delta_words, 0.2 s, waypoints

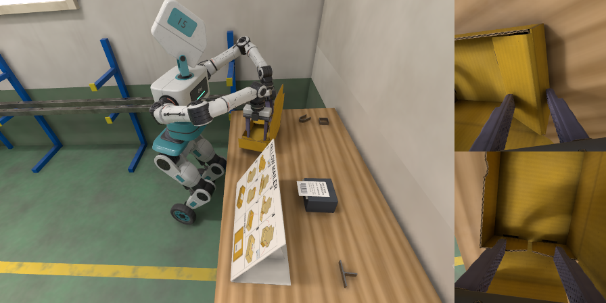R 102 740 967, -1 100 0, 93 0 -38, 77. L 201 758 1153, 10 93 -35, 35 30 89, 51. Base. Camera 820, -4 65 76, 100 7 0

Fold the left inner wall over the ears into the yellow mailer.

R right 1 down 14 tipaway 1 tipleft 1 open 1 L right 6 down 18 near 6 tipaway 6 ccw 3 tipright 18 close 3 B500500500
